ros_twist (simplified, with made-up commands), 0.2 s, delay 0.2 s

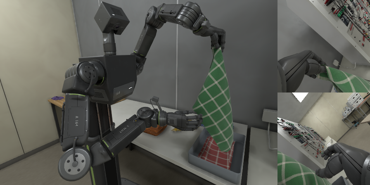R 478 -30 313, 64 77 0, 77 -64 0, 37, tips 12 15 105, 17 64 105, 4 64 106, -11 64 102, -23 66 91. L 546 116 557, 20 30 -93, -72 -60 -34, 0, tips 12 -40 104, 18 -48 107, 2 -40 106, -11 -38 102, -23 -40 91. Base. Camera 527 -567 547, -47 84 -25, 88 47 -6

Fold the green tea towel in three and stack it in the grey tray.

right_twist: {linear: {x: 0.000, y: 0.000, z: 0.000}, angular: {x: 0.00, y: 0.00, z: 0.00}}
right_gripper: {position: 0.037}
right_thumb: {thumb_x: 0.000, thumb_y: 0.000, thumb_z: 0.000}
right_index: {index_x: 0.000, index_y: 0.000, index_z: 0.000}
right_middle: {middle_x: 0.000, middle_y: 0.000, middle_z: 0.000}
right_ring: {ring_x: 0.000, ring_y: 0.000, ring_z: 0.000}
right_little: {little_x: 0.000, little_y: 0.000, little_z: 0.000}
left_twist: {linear: {x: 0.003, y: 0.008, z: 0.002}, angular: {x: 0.25, y: 0.12, z: -0.14}}
left_gripper: {position: 0.000}
left_thumb: {thumb_x: 0.000, thumb_y: 0.000, thumb_z: 0.000}
left_index: {index_x: 0.000, index_y: 0.000, index_z: 0.000}
left_middle: {middle_x: 0.000, middle_y: 0.000, middle_z: 0.000}
left_ring: {ring_x: 0.000, ring_y: 0.000, ring_z: 0.000}
left_little: {little_x: 0.000, little_y: 0.000, little_z: 0.000}
cmd_vel: {linear: {x: 0.000, y: 0.000}, angular: {z: 0.00}}
